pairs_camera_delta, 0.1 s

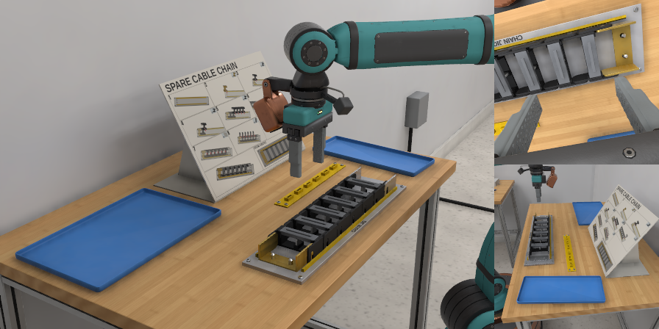R 116 -2 1275, 2 93 37, -56 31 -77, 78. Camera 1504, -2 -93 -37

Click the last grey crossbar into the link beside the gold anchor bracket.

position x=+9 y=-6 z=+13 rotation rx=+0.1 ry=+0.0 rz=-0.1 grip=+6
